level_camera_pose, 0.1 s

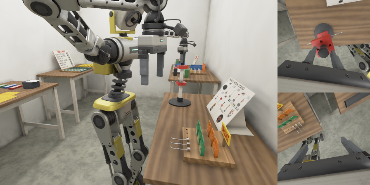R 43 111 500, 0 100 0, -46 0 -89, 110. L 366 181 1393, 0 100 0, -53 0 -85, 46. Base. Camera 1277, 0 31 95, 100 1 0
R511528375500600500454500411110 L592545598500600500447500415046 B500500500

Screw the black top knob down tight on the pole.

L592545598501600500490500401046
